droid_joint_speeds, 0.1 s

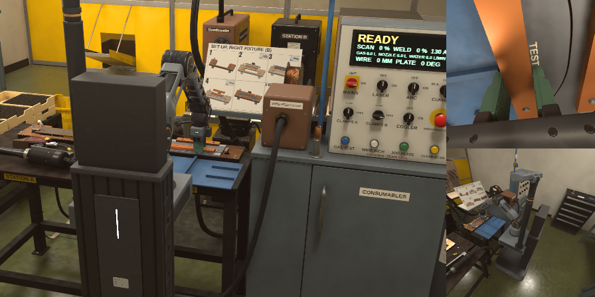R joints 3 50 87 0 43 89, 580 -28 44, 0 0 -100, 100 -3 0, 30. Torso joints 413. Base. Camera -1409 -529 870, 91 18 -37, 21 -98 2

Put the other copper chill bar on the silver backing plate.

[-0.01, 0.06, -0.04, -0.06, -0.01, 0.06, 0.58, 0.000, 0.000, 0.000, 0.00]
